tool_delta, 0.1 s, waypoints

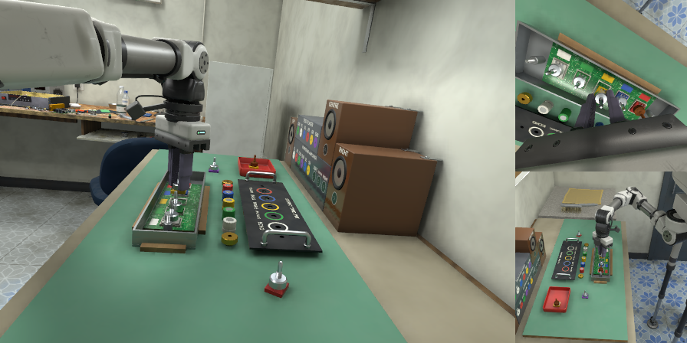R -129 203 580, 0 100 -1, -74 1 67, 21. Base. Camera 272, 3 27 96, 99 -12 0

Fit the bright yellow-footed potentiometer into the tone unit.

R500500512500500500479 B499500500
